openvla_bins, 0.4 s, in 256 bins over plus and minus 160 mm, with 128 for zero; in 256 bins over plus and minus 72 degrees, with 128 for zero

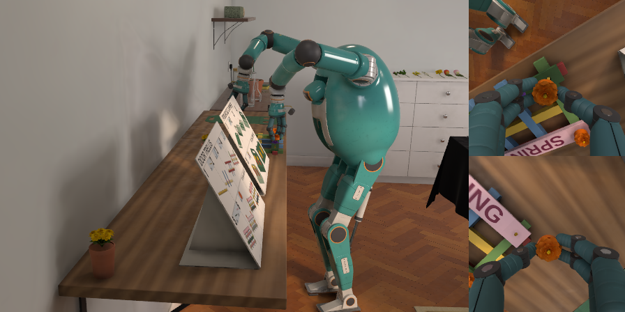R 12 -220 2514, -19 95 25, -69 -31 65, 22, tips 0 -20 145, 12 19 146, -12 19 146. L 175 -83 2216, -2 96 27, -62 20 -76, 22, tips 0 20 145, 12 -20 146, -12 -19 146. Base. Camera 582, 1 -96 -27

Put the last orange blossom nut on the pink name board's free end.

153 160 110 133 93 105 13 128 128 128 128 128 128 128 128 128 129 135 131 128 128 128 15 128 128 128 128 128 128 128 128 128 128 128 128
